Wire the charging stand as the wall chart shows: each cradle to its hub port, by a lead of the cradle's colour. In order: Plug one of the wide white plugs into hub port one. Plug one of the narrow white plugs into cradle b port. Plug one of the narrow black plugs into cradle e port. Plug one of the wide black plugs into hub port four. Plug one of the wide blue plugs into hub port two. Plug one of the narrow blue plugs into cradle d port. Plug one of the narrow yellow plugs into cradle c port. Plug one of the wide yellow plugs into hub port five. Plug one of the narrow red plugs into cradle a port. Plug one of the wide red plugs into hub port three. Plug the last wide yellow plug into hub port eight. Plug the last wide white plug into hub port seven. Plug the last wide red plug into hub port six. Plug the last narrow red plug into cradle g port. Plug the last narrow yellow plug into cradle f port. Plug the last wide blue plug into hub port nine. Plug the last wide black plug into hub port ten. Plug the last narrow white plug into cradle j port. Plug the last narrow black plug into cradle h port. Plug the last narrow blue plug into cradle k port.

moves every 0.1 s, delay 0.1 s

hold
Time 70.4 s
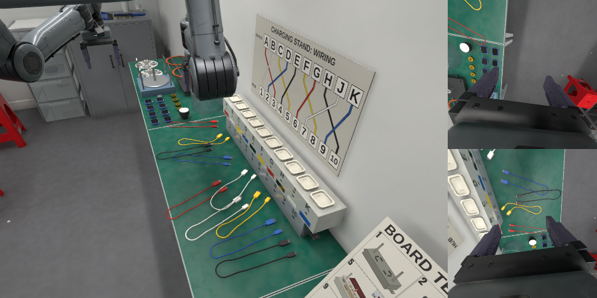C537 R482607481500600500407500463094e498559393 L388598505500600500407500463094e374561418

hold
Le496500502
hold
Le494499503
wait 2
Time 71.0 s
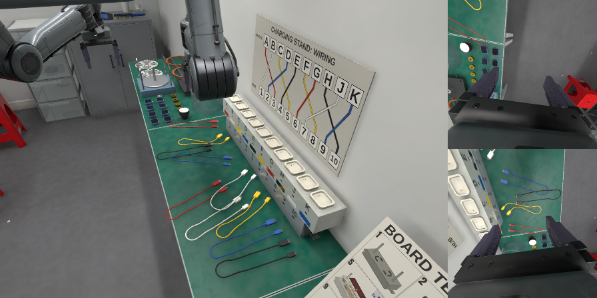C537 R482607481500600500407500463094e498559393 L388598505500600500407500463094e372561418

hold
hold
B499501496
B498502489
B497504482
B496505476
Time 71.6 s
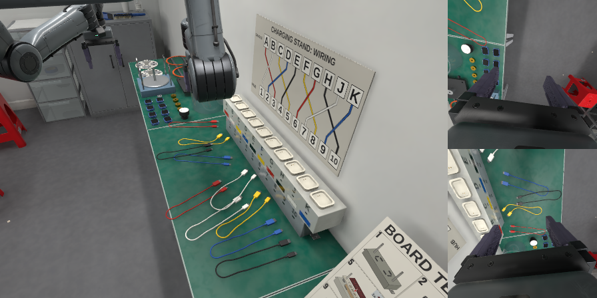C537 R484607479500600500406500465094e497559391 L391598505500600500406500465094e372561419

B494506469
B493508463
B492509458
B491510452
B490512446
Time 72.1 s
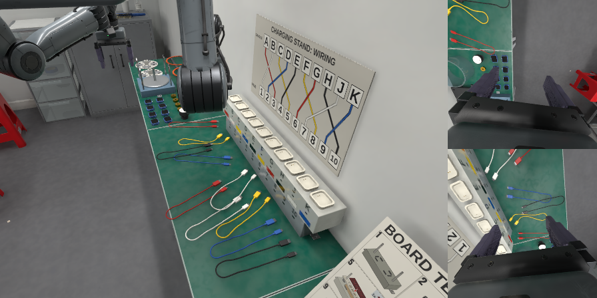C537 R492607466500600500402500479094e493559379 L403598505500600500402500479094e373561422

B490513442
B489514437
B488514433
B488515429
B487516426
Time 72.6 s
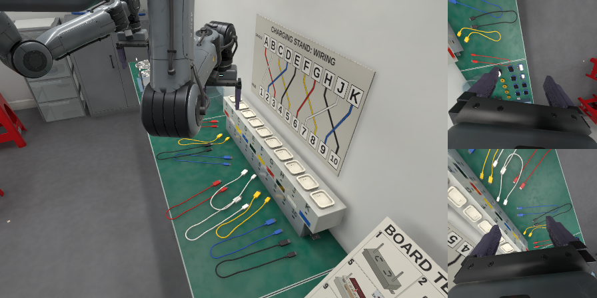C537 R501607441500600500400500503094e482559357 L425598500500600500400500503094e375561427

B487517424
B486517421
B486517419
B486518418
B486518418
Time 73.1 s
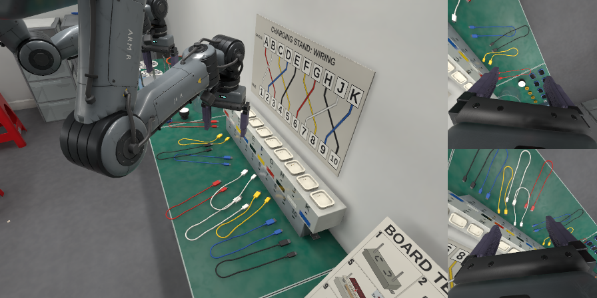C537 R504607408500600500406500533094e461559333 L449598487500600500406500533094e380561432

B486518418
B486518419
B486518419
B486517421
B486517423
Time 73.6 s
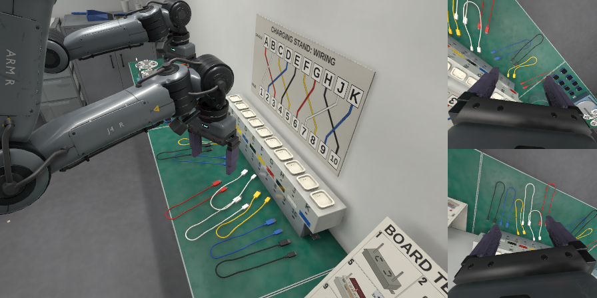C537 R497607374500600500421500561094e432559317 L469598467500600500421500561094e386561437

B487516426
B488515429
B488514432
B489514436
B490513441
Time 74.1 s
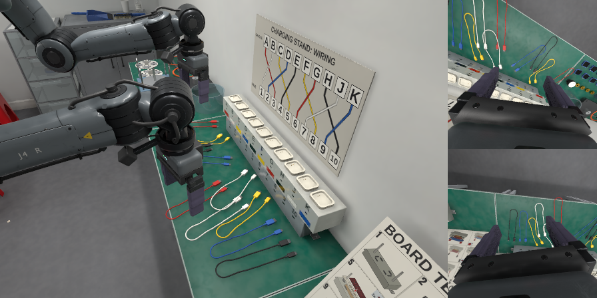C537 R482607348500600500440500580094e403559310 L481598444500600500440500580094e392561438

B490512446
B491510451
B492509457
B493508463
B494507469
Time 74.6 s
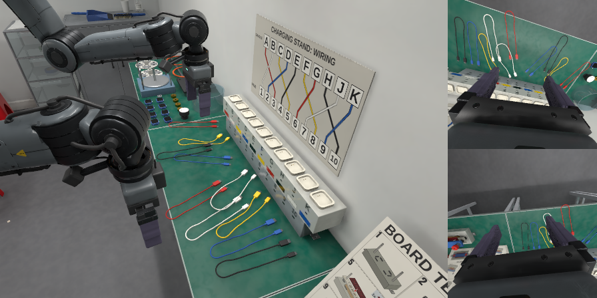C537 R467607332500600500457500590094e382559311 L485598428500600500457500590094e397561438

B496505475
B497504481
B498502488
B499501495
hold
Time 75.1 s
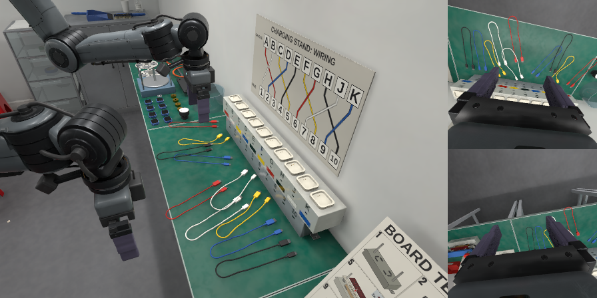C537 R460607327500600500464500593094e373559313 L485598421500600500464500593094e399561438

hold
hold
hold
hold
R504499502500498499500
R511497505500495496500
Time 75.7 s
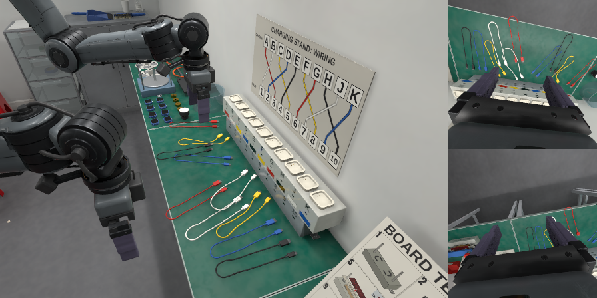C537 R461607327500600500463500593094e372559312 L485598421500600500464500593094e399561438

R520494509499491493500
R528491514499486491500e518506488
R536487519498482488500
R542483524497478486500
R546478529496475483500e532506485
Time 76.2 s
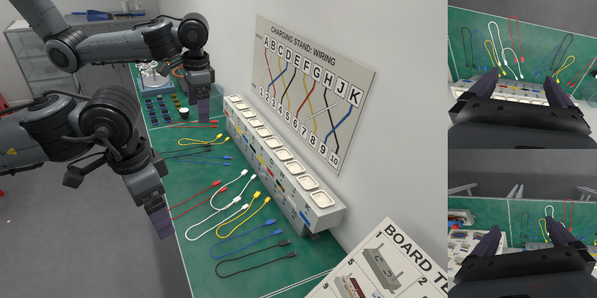C537 R475602335517599500442510581094e380561308 L485598421500600500464500593094e399561438

R548474535496472481500e536505481
R547470538494468479500e540503480
R545466542492466477500
R540464545490464476500
R534463547487463476500
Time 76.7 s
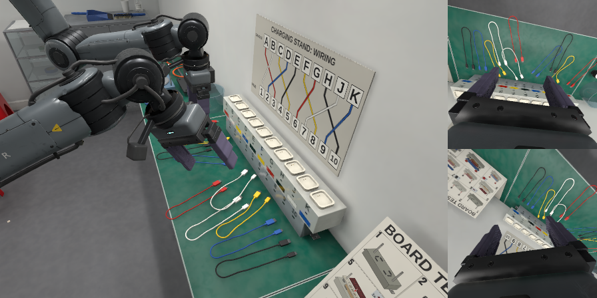C537 R501586356552585509418546533094e402563297 L485598421500600500464500593094e399561438

R528465547485463475500e553485474
R522468543483462474500e548482477
R513474540482462475500e544477476
R508480532480463476500e543471473
R504486524478465477500e541465473
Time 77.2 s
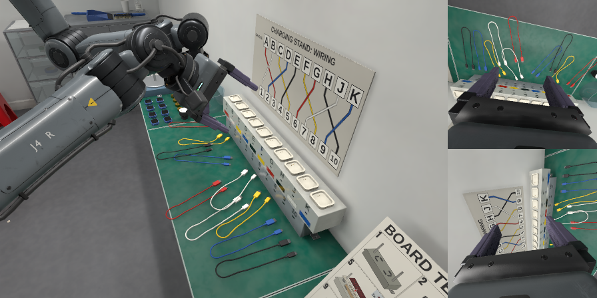C537 R513569380572561532452578461094e431554284 L485598421500600500464500593094e399561438

R500494516478467479500e536461473
R499500506477469480500e531457472
R499506495477471482500e526454473
R500509485477474484500e520453474
R501511477478477487500e513454475
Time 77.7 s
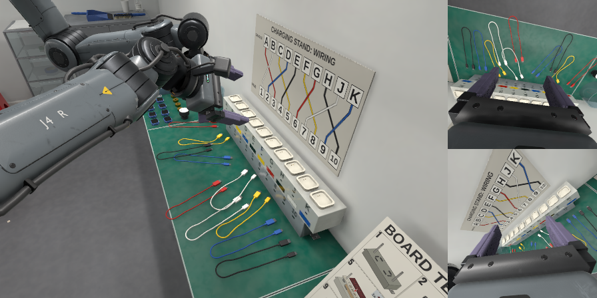C537 R513568383569551551517557420094e451532270 L485598421500600500464500593094e399561438

R501512471480479489500e507456477
R501512467481482491500e502459480
R501511464483485492500e498463483
R502509464485488494500e495468485
R501508465487490496500e494472488
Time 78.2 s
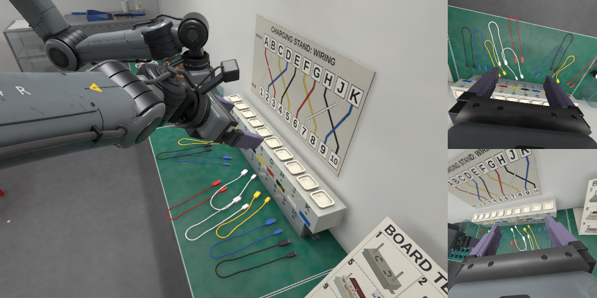C537 R514575366561558554555519418094e454509258 L486598421500600500464500593094e399561438

R500506469489492497500e493475489
R500505473491494497500e492482491
R500504478493495498500e494484493
R499503484495496499500e495489495
R500500490
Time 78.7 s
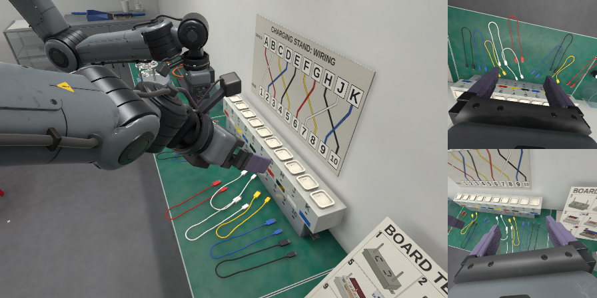C537 R515577351558564551566501425094e451496252 L485598421500600500464500593094e399561438

R499501496
R501500500500500500500
hold
R500500500
hold
L500500501
L502500504501502499500
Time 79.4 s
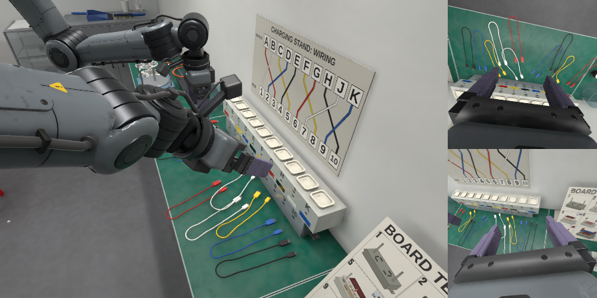C537 R515578349557564551566500425094e450495251 L485598421500600500464500593094e399561438

L504500509503504497500
L507500515505507495500
L509500521507510494500
L511499525508512493500
L512498529510515492500
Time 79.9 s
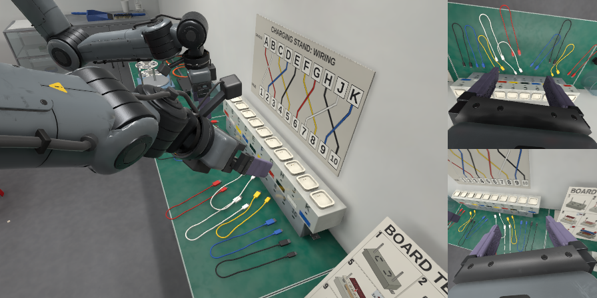C537 R515578349557564551566500425094e450495251 L488598427507600507474495596094e398561443

L514497533512518491500
L515494537514521490500
L515492539517523491500
L514490540519525492500
L514488540520528493500e491489542
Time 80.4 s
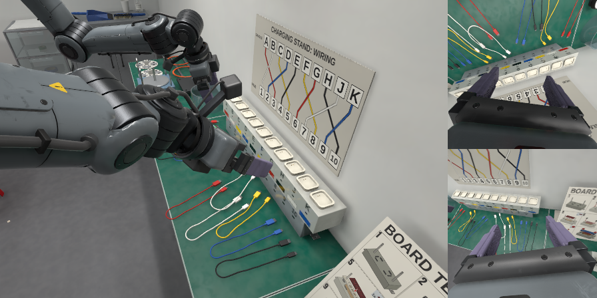C537 R515578349557564551566500425094e450495251 L496595446529592526507471596094e395560460

L512486539522529494500e489487542
L509485537524530495500e487484544
L506484537526532497500e484480545
L503485534527532498500e482477544
L499486531528532500500e481474543
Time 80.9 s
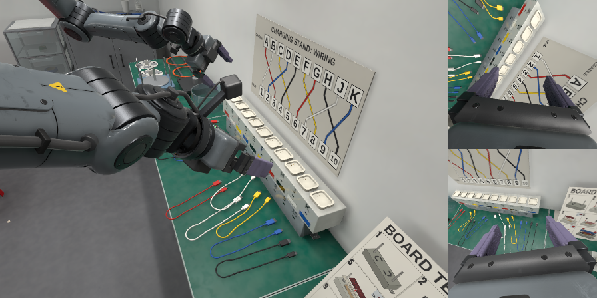C537 R515577349557564551566500425094e450494251 L501587468556574538549434556094e388552484

L495487528528532502500e479472542
L491488526528531503500e478469539
L485491524528530504500e476467535
L481493522527530505500
L478495521526529506500
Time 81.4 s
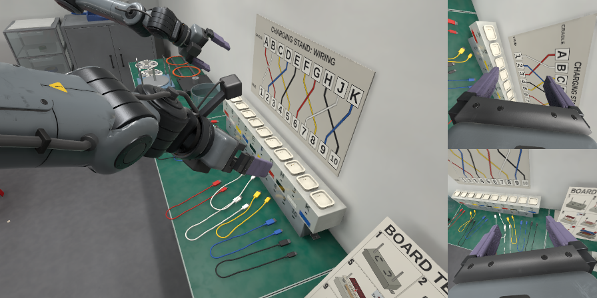C537 R515577349557564551566500425094e450494251 L497580483575557533565427479094e376535506

L474496519525527507500
L471498517524525507500
L470499516521524506500
L468500514519522506500e475464514
L467500513518520507500e477464511
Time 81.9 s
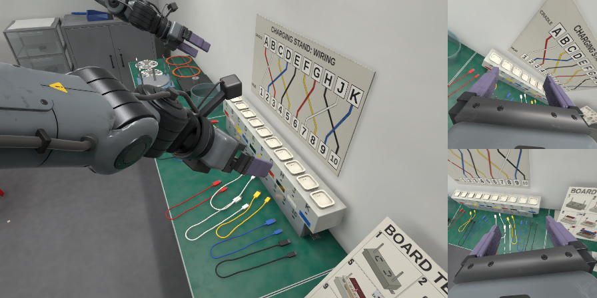C537 R515578349557564551566500425094e450494251 L482579493581555518546459421094e360516518

L469499511515518506500e476469507
L470499509513517505500e478472504
L471500508511515505500
L475499507509512504500
L478500505508510503500
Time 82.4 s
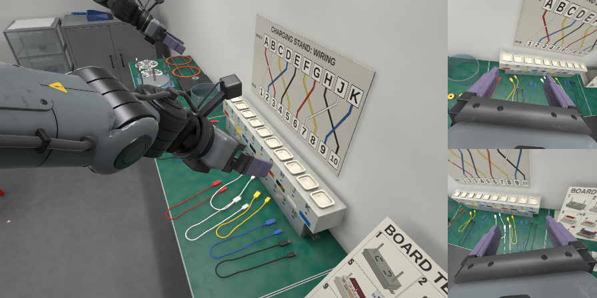C537 R515577349557564551566500425094e450494251 L464578499579561507517489402094e348498522

L482499504506508503500
L486499503504506502500
L491499502503504501500
L495500500501503501500
hold
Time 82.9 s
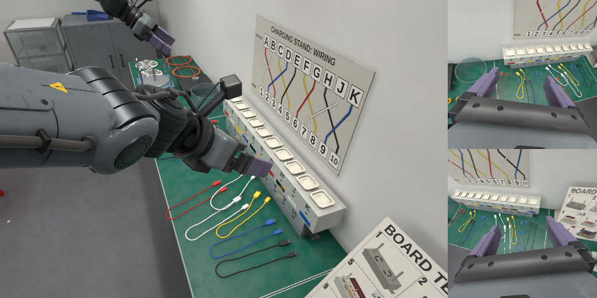C537 R515578349557564551566500425094e450494251 L455578501577564503504500400094e342491522

hold
hold
hold
R500503500e500503500 L500503500e500503500
R500508500e500508500 L500508500e500508500
R500513500e500514500 L500513500e500513500
